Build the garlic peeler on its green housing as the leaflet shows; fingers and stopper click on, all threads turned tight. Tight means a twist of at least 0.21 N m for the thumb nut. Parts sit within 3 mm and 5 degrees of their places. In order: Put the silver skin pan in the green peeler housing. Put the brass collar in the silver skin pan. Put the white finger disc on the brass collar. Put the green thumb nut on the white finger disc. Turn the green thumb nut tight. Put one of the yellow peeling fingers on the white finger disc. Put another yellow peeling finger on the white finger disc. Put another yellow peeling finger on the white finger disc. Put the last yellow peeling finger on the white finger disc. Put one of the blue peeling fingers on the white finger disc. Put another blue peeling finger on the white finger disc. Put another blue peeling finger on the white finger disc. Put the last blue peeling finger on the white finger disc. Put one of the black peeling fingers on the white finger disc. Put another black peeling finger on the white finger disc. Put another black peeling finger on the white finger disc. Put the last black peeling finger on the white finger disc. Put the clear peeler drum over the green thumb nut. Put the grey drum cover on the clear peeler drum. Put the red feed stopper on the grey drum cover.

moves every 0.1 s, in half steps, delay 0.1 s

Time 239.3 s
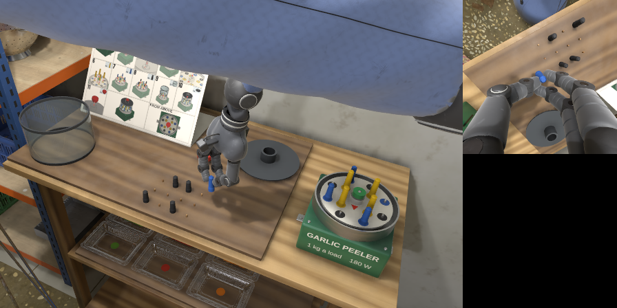C540 R505660420483598509444483581000t500491674i515515678m485499672e552532319

R594462489500518500500i500462479
R595462487498520499500e500472462
R595462487498520499500e500470466
R594462489501520498500
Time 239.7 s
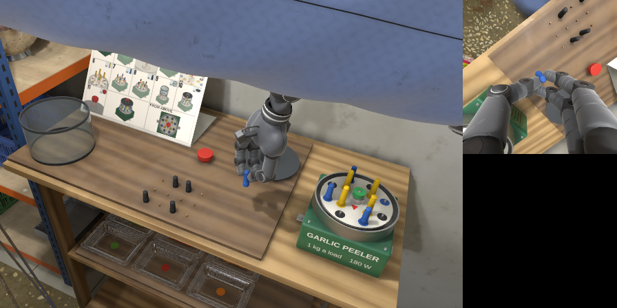C540 R526652417484598511456483588000t500491674i515515678m485499672e552526309

R593462486501520498500
R593462486500520500500
R595462487498520499500
R595462487498520499500e500478491
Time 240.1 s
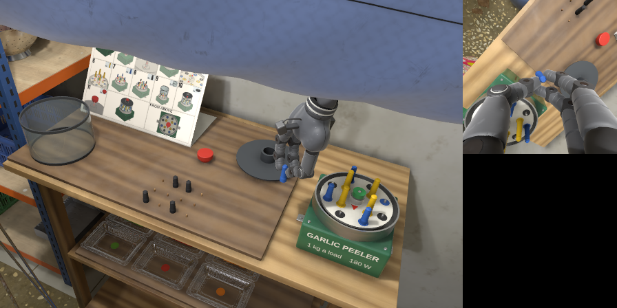C540 R547644414485598514470482594000t500491674i515515678m485499672e551521302

R592462488501520498500t500534477
R592460488501520498500
R593462486498518499500
R595462487498518499500
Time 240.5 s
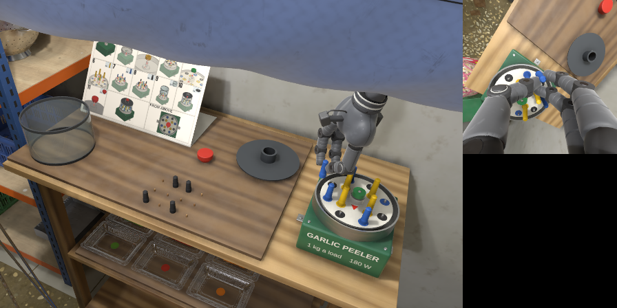C540 R568636411488598516484482597000t500491674i515515678m485499672e551517299

R594466489499518497500
R593472486499520497500e504490518
R595486487499522497500e501496523
R590502489501526498500e504504527
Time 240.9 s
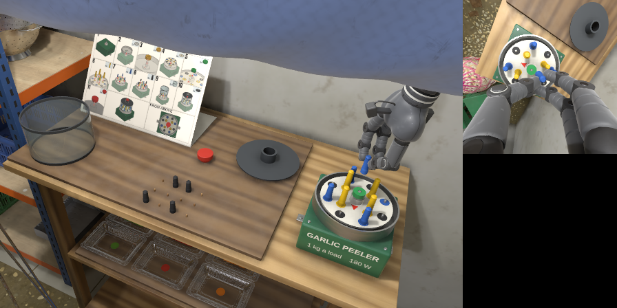C540 R590630408490598517498483599000t500491674i515515678m485499672e551514301

R564524491501526498500e502518522
R534536495499522497500t500534478i500461478
R510536498499514497500
R500524500
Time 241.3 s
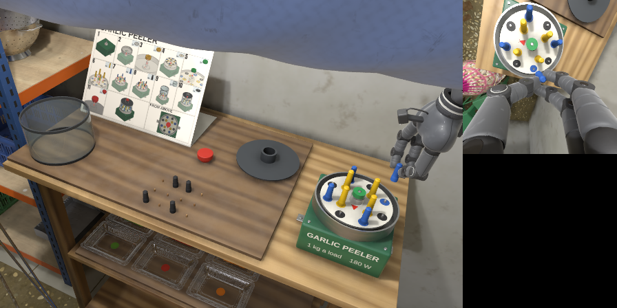C540 R605634406493598518516483597000t500491674i515515678m485499672e552517305

R496512498
hold
hold
hold
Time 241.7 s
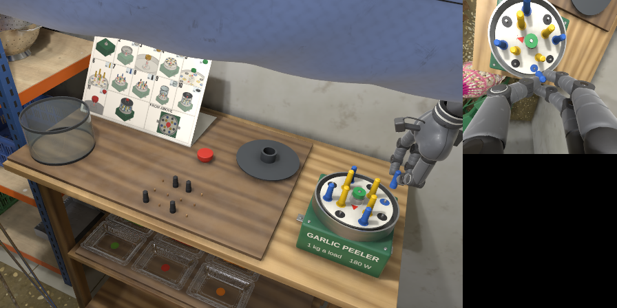C540 R606638406494598518518483597000t500491674i515515678m485499672e552519305

hold
hold
R496496500
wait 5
R496496500
hold
Rt500533479i500460477
hold
hold
R494512494503500504500
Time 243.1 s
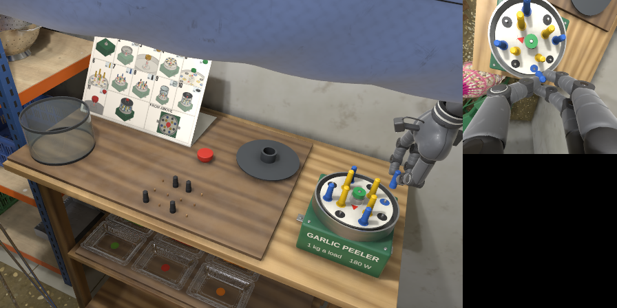C540 R605638406494598518518483597000t500491674i515515678m485499672e552519305

R491528491506500506500
R493538492
R494538494504500502500
R496528500
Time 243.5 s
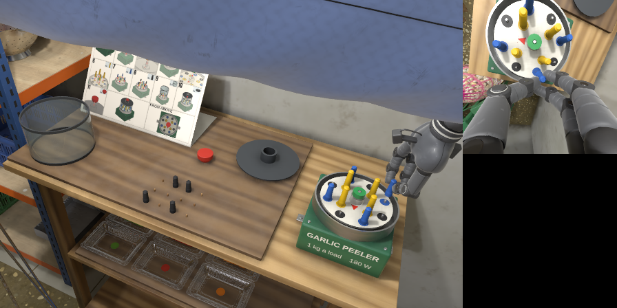C540 R605645405491597521518481596000t500491674i515515678m485498672e551522304

R496518500
hold
hold
hold
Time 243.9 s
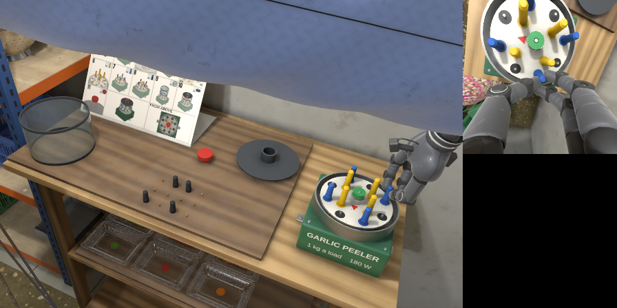C540 R604649405491597522518480596000t500491674i515515678m485498672e551525304

R497516501
R497532501
R496526500t500536475i500464481
R496524500498500499500
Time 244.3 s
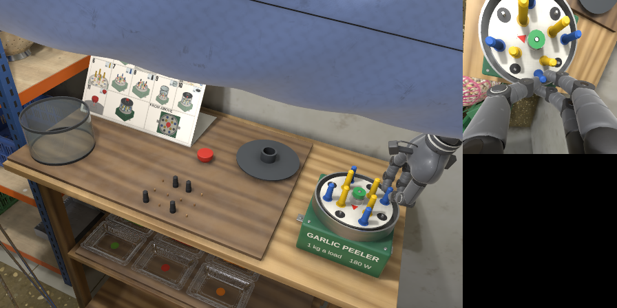C540 R605650405491597522519480596000t500492674i515515678m485499672e551526304

hold
hold
R496512503
R496504503
R496496503e502492508
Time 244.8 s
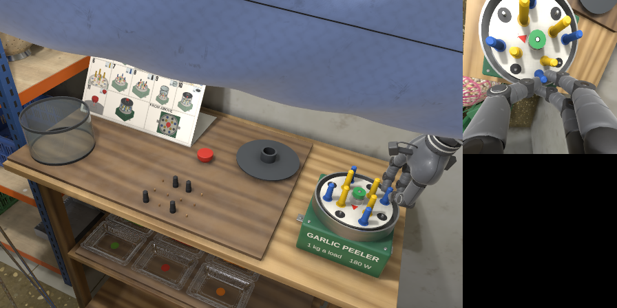C540 R605651405491597522519480596000t500493673i515516678m485499672e551526305

R496488503e502490505
hold
hold
Rt500527484i500471487m500485492
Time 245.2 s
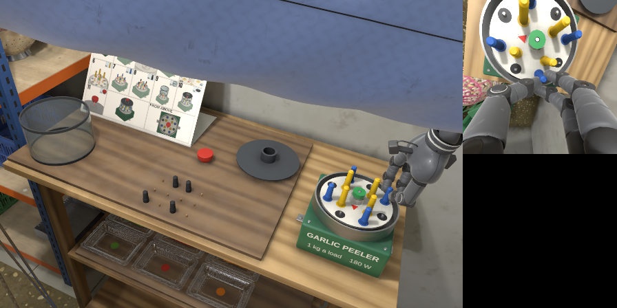C540 R605650405491597521518481596000t500492673i515516678m485499672e551524305

R496492503t500510495i500490496m500495497
Rt500499500i500501500m500501500
R496494503t500498500i500502500m500502500
Rt500498500i500503500m500503500
R495492502t500497499i500504499m500504500
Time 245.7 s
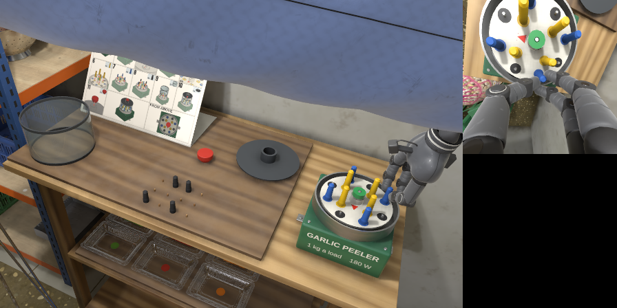C540 R605650405491597521518480596000t500489674i515518679m485500673e551524305

R496478500t500492501i500506499m500515503
R496460500t500490502i500503500m500517505
R486436501t500491502i500501500m500515504
R470420505498498499500i500499500m500509503
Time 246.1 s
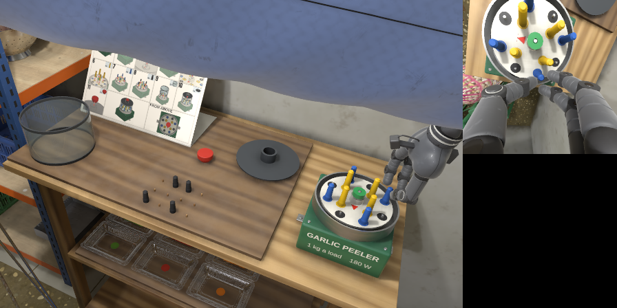C540 R605646405492597522518480596012t500482675i515523678m485511675e551523303

R442428512498496499500t500498501
R412452521m500503501e500482487
R397480524i500499500
R392498524497498501500
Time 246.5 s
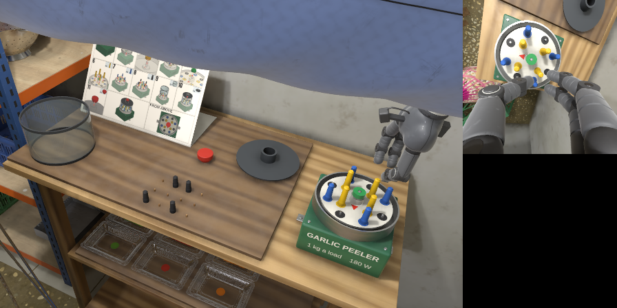C540 R593632408492597521517481597022t500477677i515522678m485520678e551517297

R389514525
R391520526499498502500
R394524525e502516510
R395526523500498500500e501516512
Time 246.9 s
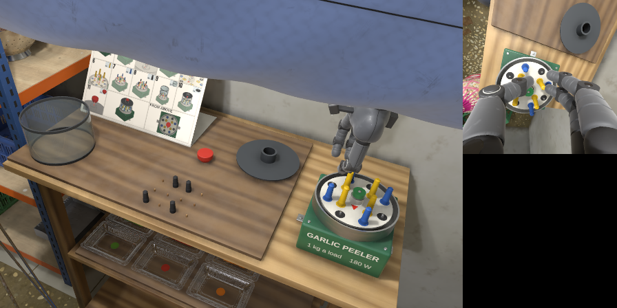C540 R570634413492598519516482597022t500477677i515522678m485521678e550519296

R395528523e501520519
R395528523500498500500e502520522
R395530523
R396528526500498500500
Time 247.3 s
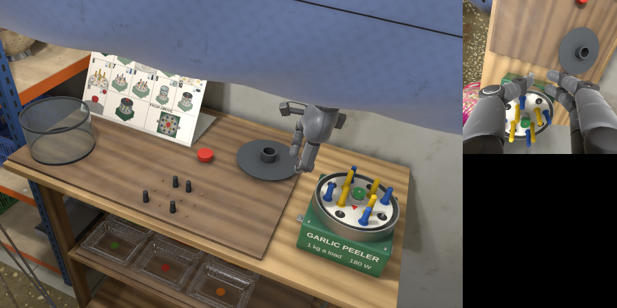C540 R548641418493598519514482597022t500477677i515522678m485521678e551522300

R396526526
R395528523499498502500e502526539
R395528523499496502500e502526544
R395528523e501528546
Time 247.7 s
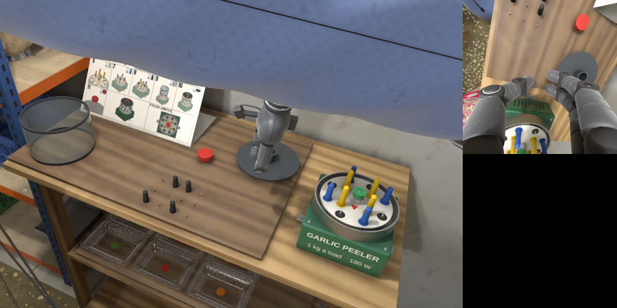C540 R526648424493598519513483598022t500477677i515522678m485521678e551528308

R395530523e498534551
R397530524500498500500e496538554
R399538523e493540560
R407548521e490546558
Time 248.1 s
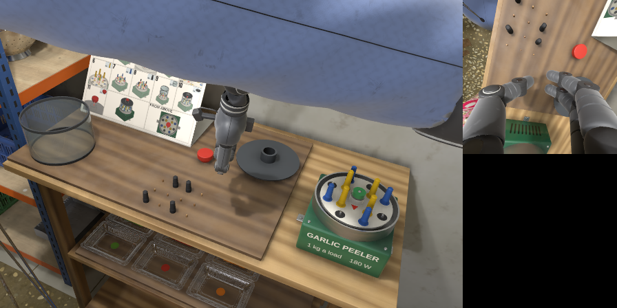C540 R503655429492598518511483598022t500477677i515522678m485521678e551535321

R425556517500498500500e488548548
R447558510e487546534
R473546504
R490532502501500498500
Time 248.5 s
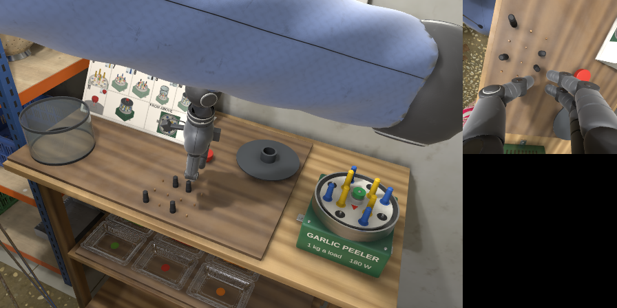C540 R487667433492598517510484598022t500477677i515522678m485521678e549545333

R496516498
hold
hold
hold
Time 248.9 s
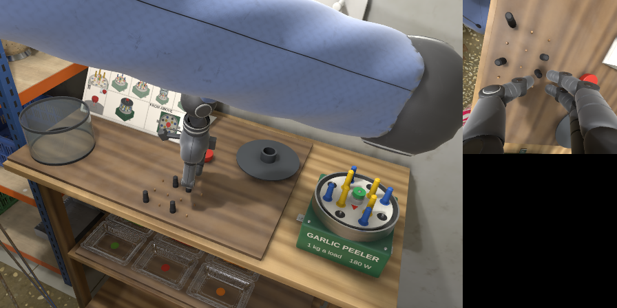C540 R486672433493598518510483598022t500477677i515522678m485521678e548548334

hold
R499510502
R499524502
R499530502
R498526499t500505500i500496500m500496500
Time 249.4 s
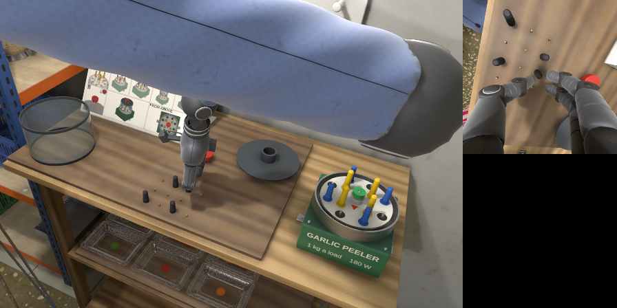C540 R487674433493598518510483598022t500477677i515522678m485521678e547550334

R496516498i500495500m500495500
R497506501t500506500i500495500
Rt500506500i500495500m500495500
Rt500505500i500495500m500495500
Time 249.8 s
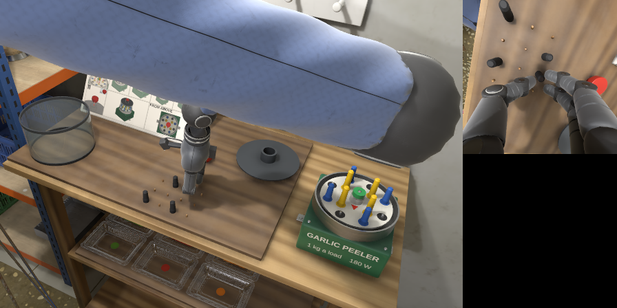C540 R487679433493598518510483598013t500482677i515517678m485517678e547552334

Rt500505500i500495500m500495500
Rt500500499i500499500m500495500
Rt500500499i500500499m500495500
Rm500495500
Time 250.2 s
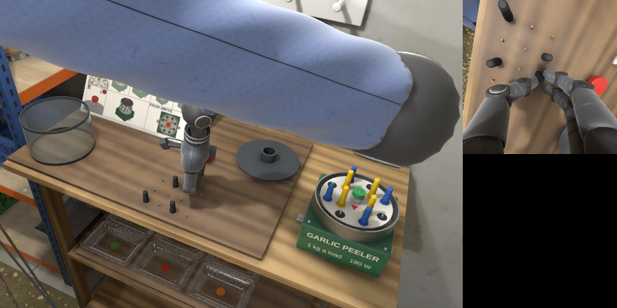C540 R487679433493598518510483598006t500485677i515515679m485512678e547552334

Rt500517493i500486495m500490495
Rt500532483i500473488m500479488
Rt500541473i500464481m500472482
R497498501i500462480m500478486
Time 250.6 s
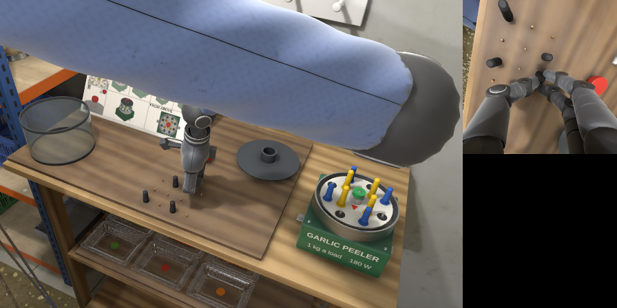C540 R487679433493598518510483598000t500490675i515516679m485502674e547552334

R497494501t500536475i500462479
R497480501t500535476m500481488
R501462498500502500500i500461479e508476493
R520444492500510500500e511464479
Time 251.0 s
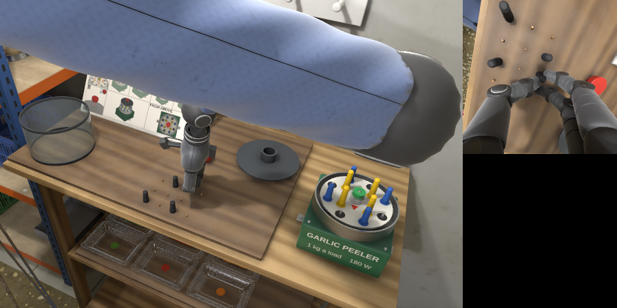C540 R487677433493598518510483598000t500491674i515516678m485499673e547552334

R540434485500516500500e514454460
R564438477500516500500
R579446472500516500500
R589454468500516500500
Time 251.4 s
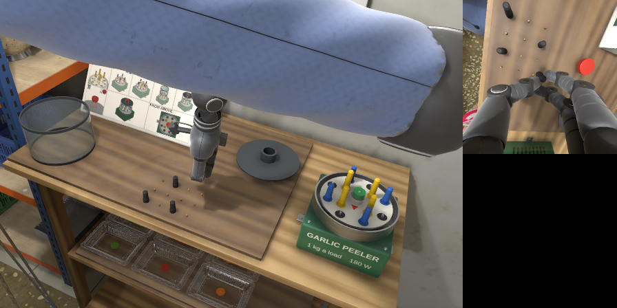C540 R495665431494598519519483597000t500491674i515516678m485499673e550543326

R591460469500514500500
R593464470498514499500e503464438
R593462470498516499500e502460445
R591462469500518500500
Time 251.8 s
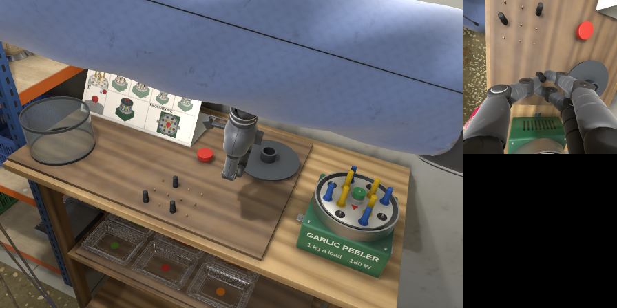C540 R516656424496598519530483594000t500491674i515516678m485499673e551535311

R591462469500516500500
R592462467498516499500
R591462469498516499500t500534477i500461478
R593460470500516500500e496474461
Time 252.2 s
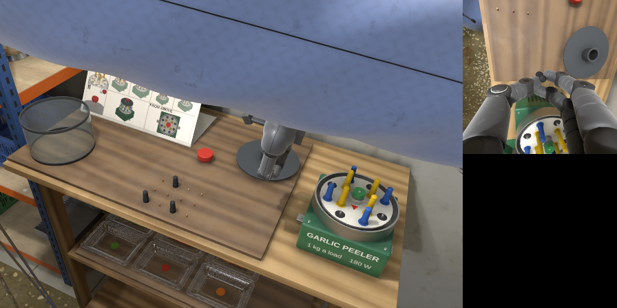C540 R536649417498598519542483589000t500491674i515516678m485499673e550528299

R591460469501516498500e495476463
R589462468499516497500e495482468
R592462467498518499500e495484475
R591462469500516500500e496482478
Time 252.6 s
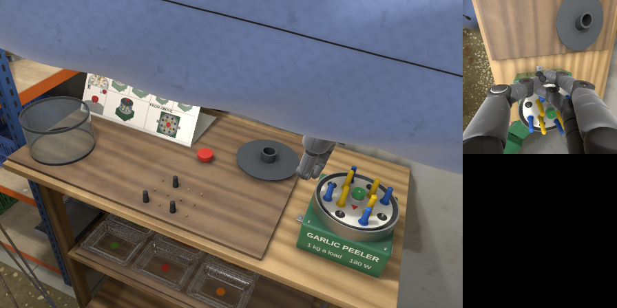C540 R557641410501598519552483583000t500491674i515516678m485499673e549523291

R591462469501516498500e496482478
R594464468499516497500
R594470468498514499500
R594482468498518499500
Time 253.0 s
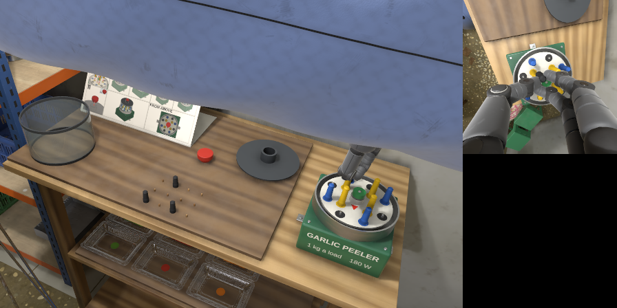C540 R578634403503598519562483576000t500491674i515516678m485499673e548519286

R588498470499522497500
R566522478501520498500t500534478i500460477e501508507
R539540487501518498500
R514538494499514497500
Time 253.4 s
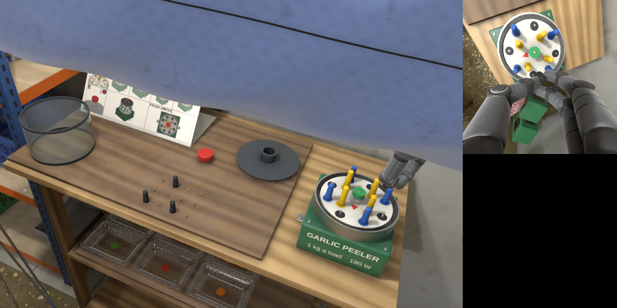C540 R597634396505598518572484567000t500491674i515516678m485499673e548519286

R498528499
R496512500
hold
hold
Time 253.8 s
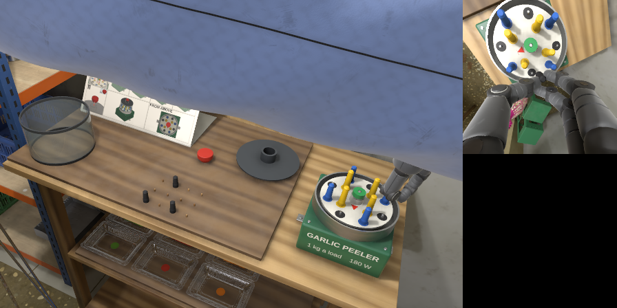C540 R600641395507598518576483562000t500491674i515516678m485499673e548522287

hold
hold
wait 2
R490508488505500498500
R487522477511500497500
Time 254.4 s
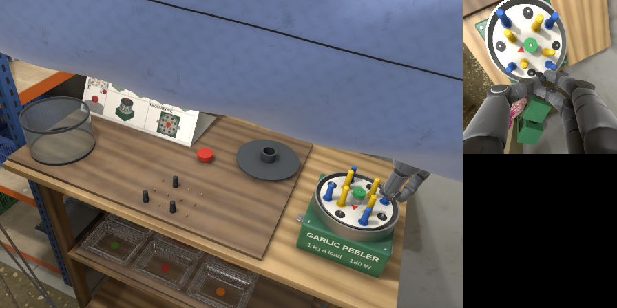C540 R600641395507598518576483562000t500491674i515516678m485499673e548522287

R490536476510500498500
R493540487505500498500
R495534497
R497520501t500533479i500459476
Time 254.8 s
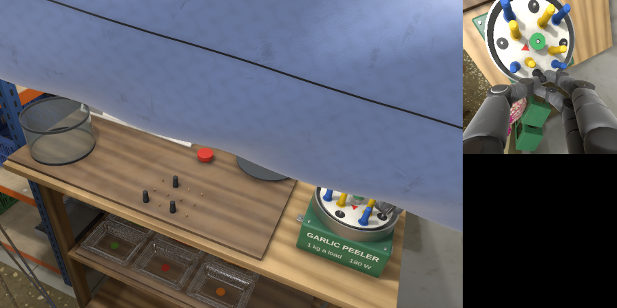C540 R598648392509597523576479561000t500491674i515516678m485499673e546525281

R497508501
hold
hold
hold
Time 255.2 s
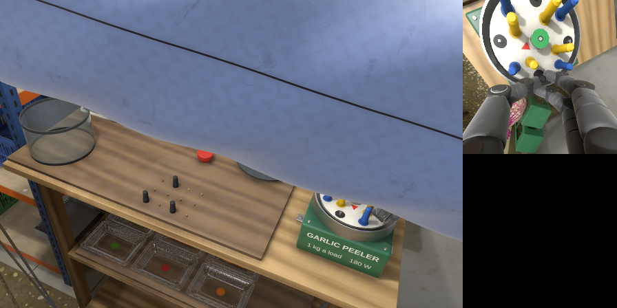C540 R598652392509597523576478561000t500491674i515516678m485499672e546527281

R497514501
R497530501e503514515
R496526500t500536475i500463481e502508510
hold
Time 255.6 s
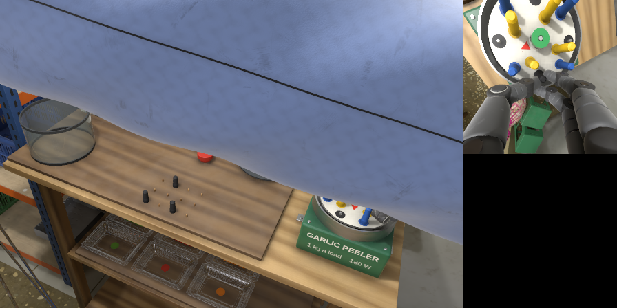C540 R598653392509597524576478561000t500492674i515516678m485499672e546527282

R497524501
hold
R497520501
R497512501
R497504501
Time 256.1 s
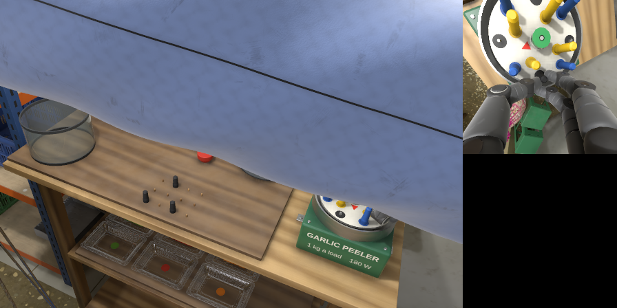C540 R598653392509597525576477561000t500493673i515517678m485499672e546527282

R497496501
R497488501
R496488503
hold
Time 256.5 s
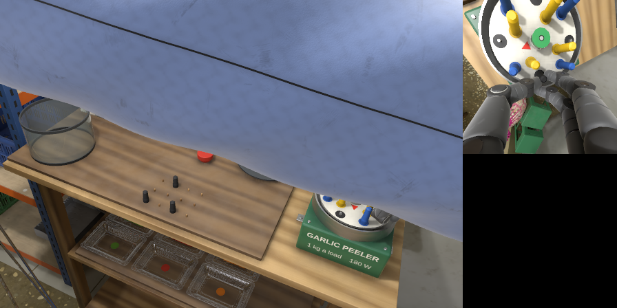C540 R598653392509597524576478561000t500492673i515517679m485499672e546527282

hold
Rt500519490i500480492m500490495
R497492501t500500499i500499500m500499500
R497494501t500499500i500501500m500501500
Rt500498500i500503500m500503500
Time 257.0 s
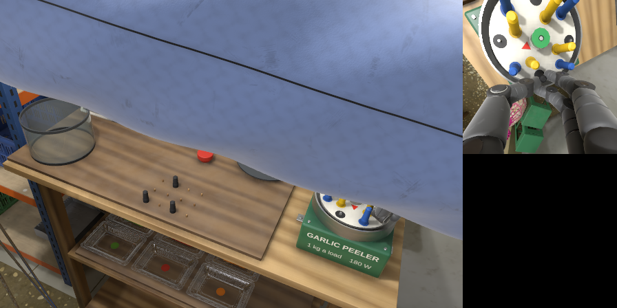C540 R598652392509597523576478561000t500491674i515517679m485499673e546526282

Rt500498499i500503499m500504500
R497494501t500493500i500507499m500513502
R497480501500498500500t500491501i500505499m500516504
R493462501500496500500t500492502i500501499m500515504
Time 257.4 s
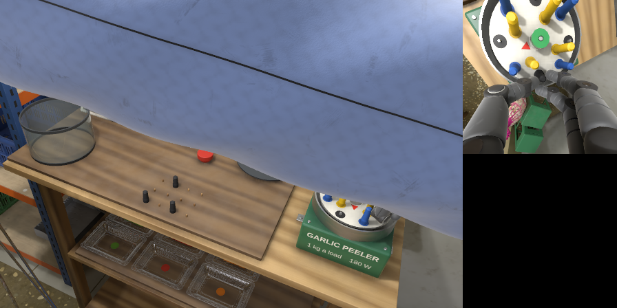C540 R598652392509597523576478561003t500487674i515521679m485504673e546526282

R481442501500486500500t500494502m500511503
R466430505498474499500i500498500e500470491
R435440511497468501500m500504501
R409460517497468501500
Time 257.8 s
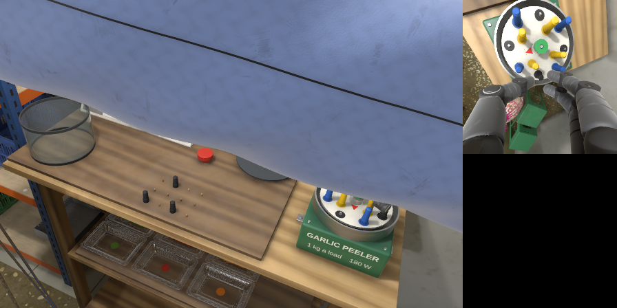C540 R595641393507597524569478569020t500478676i515522678m485519677e546522279

R397482520497472501500
R394498521497476501500
R394510521499480502500
R394516521499482502500e503506511
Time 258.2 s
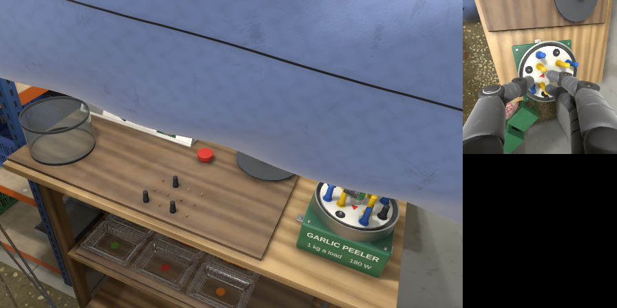C540 R574637397502597523553479582021t500478676i515522678m485521678e545520277

R393522518499482502500
R395524519499480502500
R395524519499478502500
R397524520497478501500
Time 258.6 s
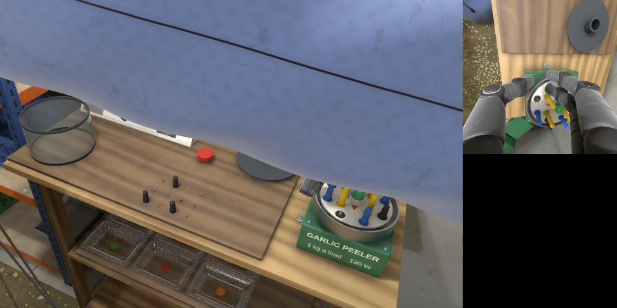C540 R551641401498597523541480589021t500478676i515522678m485521678e546523280

R397522520497480501500e509512530
R395524519500480500500
R395524519500480500500
R395524519499478502500
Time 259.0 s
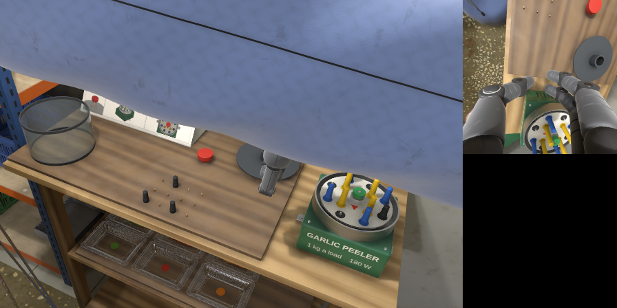C540 R529647405495598521526481595021t500478676i515522678m485521678e548526287

R397522520497478501500e509524552
R395524519498480499500e508522557
R397524520500480500500
R397526520500480500500
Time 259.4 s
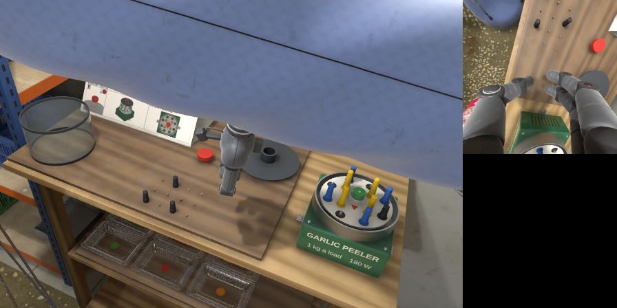C540 R507653409492598519511482598021t500478676i515522678m485521678e550532299

R398534518498480499500
R406542516498480499500
R424550514500480500500e494540554
R447554510500480500500
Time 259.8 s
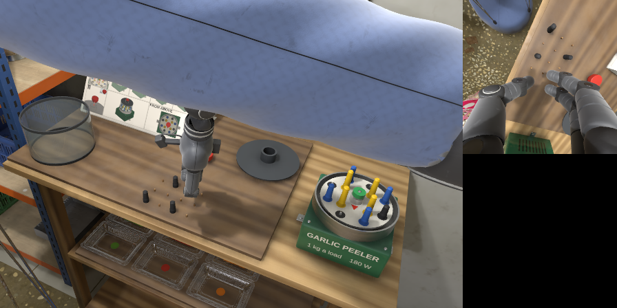C540 R486661413490598517495483598021t500478676i515522678m485521678e550541314

R472544506500484500500
R489532499500492500500
R496514498
hold
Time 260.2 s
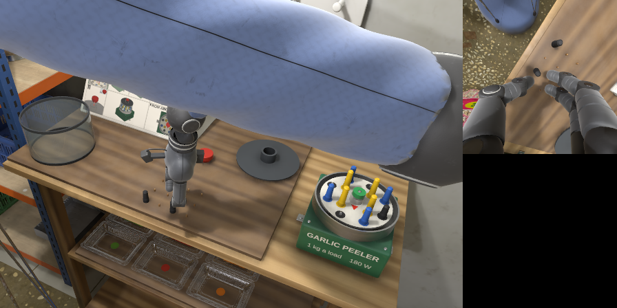C540 R479671415489598515484483597021t500478676i515522678m485521678e548547321

R497498501500500500500
hold
hold
hold
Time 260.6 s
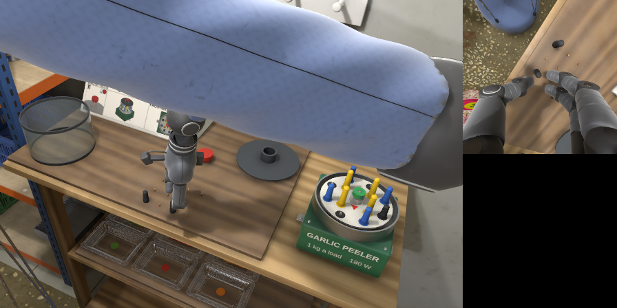C540 R478672415488598515484483597021t500478676i515522678m485521678e548548321

hold
hold
R498498499
hold
R498498499
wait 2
R497510501
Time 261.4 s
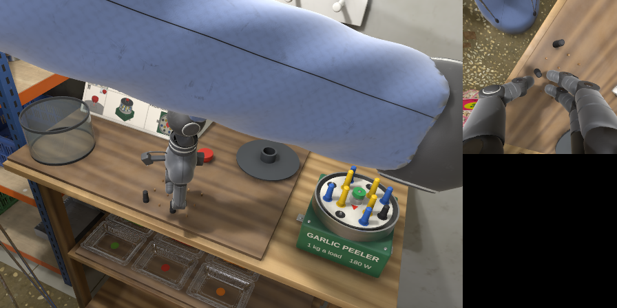C540 R479672415488598515484483597021t500478676i515522678m485521678e548548320

R497524501
R496528500
R496526500t500504500i500495500m500497500
R497518501m500496500
